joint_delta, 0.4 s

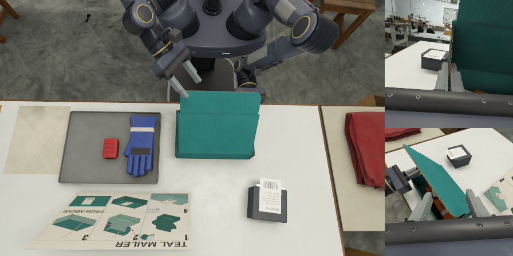R joints -37 5 -33 115 44 31 84, 475 -99 1108, 53 61 -60, 83 -53 20, 60. L joints -5 63 4 130 8 -106 -20, 513 125 935, 100 4 3, 4 -100 3, 2. Torso joints 508. Base. Camera 809 -113 1741, -31 3 -95, 0 100 3

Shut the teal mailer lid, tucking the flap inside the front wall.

R424637507316386606616500 L499499501499504512496498 B500500500
